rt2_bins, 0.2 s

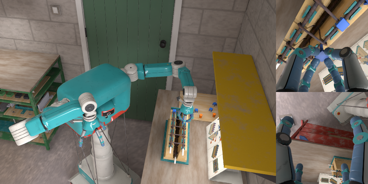R 322 -266 369, 0 1 -100, 0 100 1, 126, tips 0 -73 123, 72 0 123, 0 72 123, -72 0 123. L 498 288 201, 2 -3 -100, -45 89 -4, 17, tips 0 15 122, 15 0 123, 0 -15 123, -15 0 122. Base. Camera 1027 -716 1287, -53 58 -62, 73 69 1

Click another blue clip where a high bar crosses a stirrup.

0 128 128 128 128 128 128 0 128 128 128 128 128 128 128 128 128 128 128 128 132 129 119 133 132 145 251 128 128 128 128 128 128 128 128 128 128 128 128 128 128 128
